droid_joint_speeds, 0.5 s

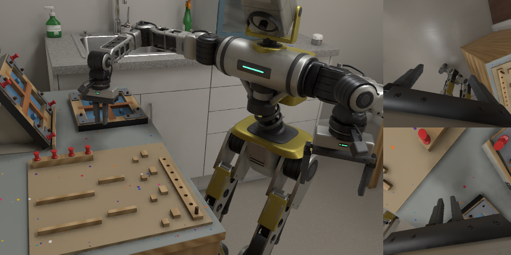R joints 87 87 -94 110 -92 82 -7, 362 -420 80, 3 2 -100, 50 -87 0, 17. L joints 104 85 -86 120 -80 105 -119, 330 370 204, 0 0 -100, 42 -91 0, 110. Torso joints 368. Base. Camera 1069 597 671, -68 -58 -45, -67 74 6

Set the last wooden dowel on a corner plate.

[0.12, -0.50, -0.15, 0.27, -0.05, -0.07, 0.50, 0.82, -0.14, 0.00, 0.15, 0.00, -0.01, 0.01, 0.00, 0.00, 0.002, 0.000, 0.000, 0.000]
